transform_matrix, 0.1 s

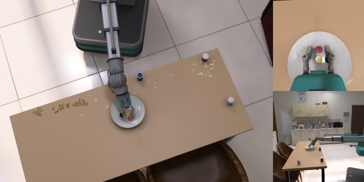R 890 256 794, 66 37 -66, 49 -87 0, 33. Camera 1360 360 2656, -31 -4 -95, -13 99 -1
matrix: 0.574 0.486 0.659 0.890 0.319 -0.874 0.366 0.256 0.754 0.000 -0.657 0.794; gripper: 0.033

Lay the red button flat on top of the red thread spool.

matrix: 0.571 0.486 0.662 0.890 0.318 -0.874 0.368 0.256 0.757 0.000 -0.653 0.785
